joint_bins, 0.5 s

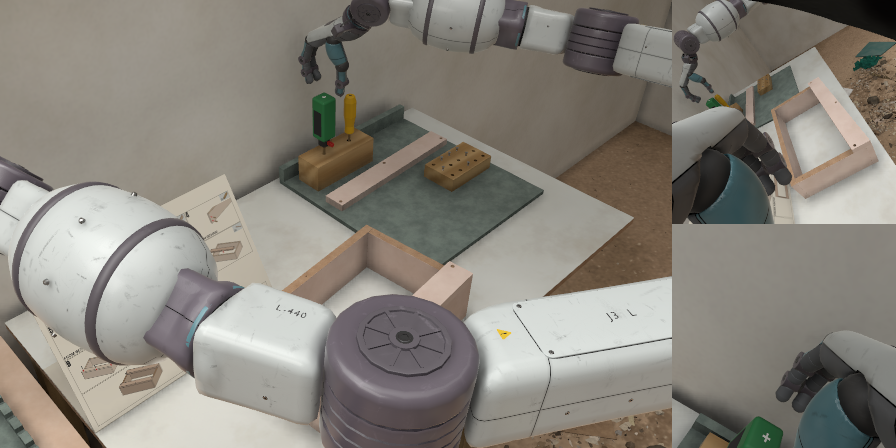R joints 86 32 -65 53 49 -63 36, 983 -350 279, 0 0 -100, 97 -25 0, 66, tips 22 15 153, 34 101 154, 9 101 154. L joints 110 53 -98 56 132 -92 -91, 749 474 406, 0 0 -100, 8 100 0, 51, tips 21 -22 153, 30 -93 155, 6 -93 155. Torso joints 547. Base. Camera 189 902 1078, 40 -66 -63, -85 -52 0

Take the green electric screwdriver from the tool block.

120 123 129 117 127 142 120 116 128 133 128 128 124 128 128 125 128 128 128 128 128 128 128 128 109 128 128 128 128 128 128 128 128 128 128 128 128 128
